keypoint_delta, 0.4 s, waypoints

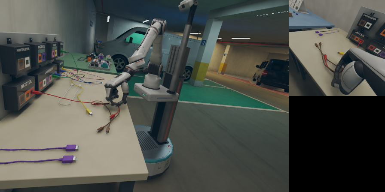R -89 339 757, 14 96 -22, -83 -1 -56, 0, tips 25 52 154, 27 71 156, 9 64 89, -14 61 79, -31 59 72. Base. Camera 1210, 6 31 95, 98 -18 0

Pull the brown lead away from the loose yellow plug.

R492516504506500504494500496t497487512i496522512m500498509r500497509l501497507 B499500500
